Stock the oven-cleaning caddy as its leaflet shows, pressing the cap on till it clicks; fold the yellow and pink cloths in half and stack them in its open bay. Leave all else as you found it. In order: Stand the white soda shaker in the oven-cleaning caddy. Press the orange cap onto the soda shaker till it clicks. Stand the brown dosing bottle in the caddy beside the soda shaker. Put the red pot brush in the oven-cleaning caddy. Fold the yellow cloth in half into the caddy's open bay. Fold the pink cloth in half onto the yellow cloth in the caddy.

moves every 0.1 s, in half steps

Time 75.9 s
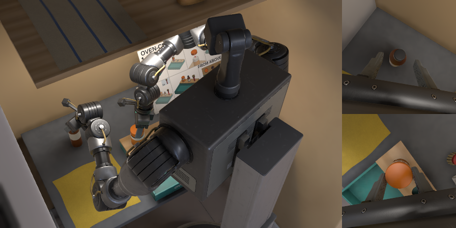C551 R467844508478597497490501599055e516757557 L403840514455580538565501576066e449817422

R500518500
R500518500
R500522500
hold
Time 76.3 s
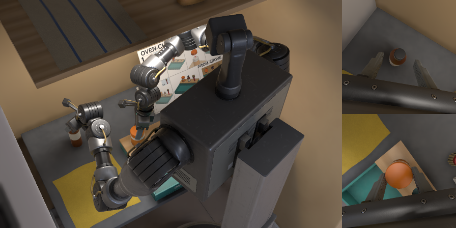C551 R467845508477597498490500599055e516759557 L404840514455580539565501576066e449817422

R502520501
R502506501
R502492501
R500490500
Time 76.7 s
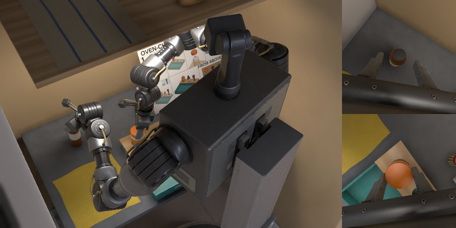C551 R467845508477597497490500599055e516758557 L403840514455581538565500576066e449817422

hold
hold
hold
hold
